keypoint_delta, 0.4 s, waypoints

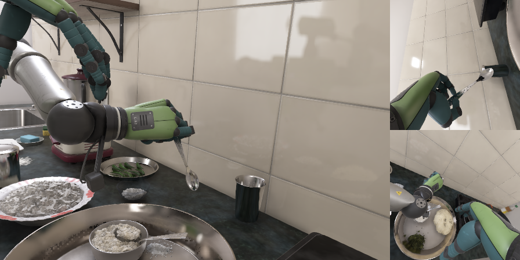R -176 46 364, 0 100 0, 93 0 36, 96, tips 15 -12 123, 21 106 124, 4 106 125, -13 107 122, -28 104 102. L -25 162 613, 39 35 85, -90 35 26, 2, tips 18 -33 107, 19 -58 108, 6 -44 68, -9 -41 61, -21 -40 55. Camera 374, 2 23 97, 100 -7 0

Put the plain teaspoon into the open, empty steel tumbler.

R500500500 L533503526565433485552442475t500496498i501505498m500500500r500500500l500500500
